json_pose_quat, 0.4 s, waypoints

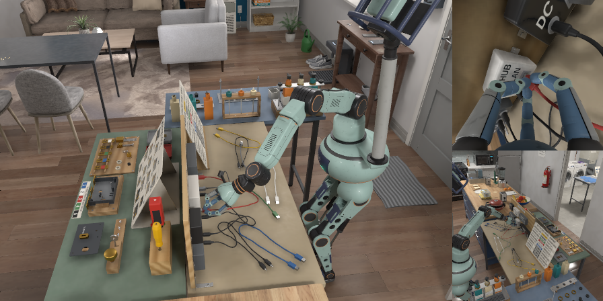R 678 384 940, 79 -3 -61, -61 5 -79, 4, tips 0 -3 143, 13 6 146, -12 6 146. Base. Camera 707 1478 1965, -8 -82 -57, -99 11 -2
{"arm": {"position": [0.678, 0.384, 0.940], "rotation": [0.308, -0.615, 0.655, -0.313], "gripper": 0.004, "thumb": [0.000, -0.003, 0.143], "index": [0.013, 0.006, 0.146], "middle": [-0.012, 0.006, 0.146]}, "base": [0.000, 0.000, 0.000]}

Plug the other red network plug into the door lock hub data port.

{"arm": {"position": [0.676, 0.384, 0.940], "rotation": [0.308, -0.614, 0.655, -0.315], "gripper": 0.003, "thumb": [0.000, -0.013, 0.145], "index": [0.011, 0.006, 0.145], "middle": [-0.011, 0.006, 0.145]}}
